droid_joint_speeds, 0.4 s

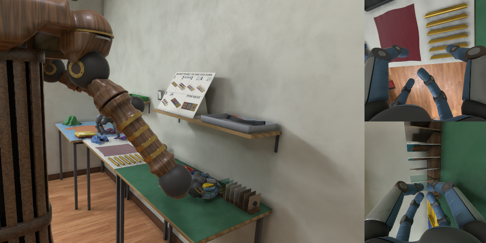R joints 57 44 -121 92 -42 -70 -29, 759 -233 57, 93 -26 -26, 1 73 -69, 17, tips 0 -18 179, 19 0 179, 0 19 178, -19 0 178. L joints -16 67 98 115 -47 -86 19, 543 628 195, 30 17 -94, 49 -87 0, 123, tips 0 83 179, 70 0 179, 0 -60 179, 13 0 156. Torso joints 380. Base. Camera -209 -1042 627, 65 74 -17, 76 -65 5

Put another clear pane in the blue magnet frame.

[-0.06, 0.00, 0.07, -0.07, 0.02, 0.05, 0.01, 0.91, 0.000, 0.000, 0.000, 0.000, 0.000, 0.000, 0.000, 0.000, 0.000, 0.000, 0.000, 0.000, 0.00, 0.00, 0.00, 0.00, 0.00, 0.00, 0.00, 0.37, 0.000, 0.000, 0.000, 0.000, 0.000, 0.000, 0.000, 0.000, 0.000, 0.000, 0.000, 0.000, 0.000, 0.000, 0.000, 0.000]
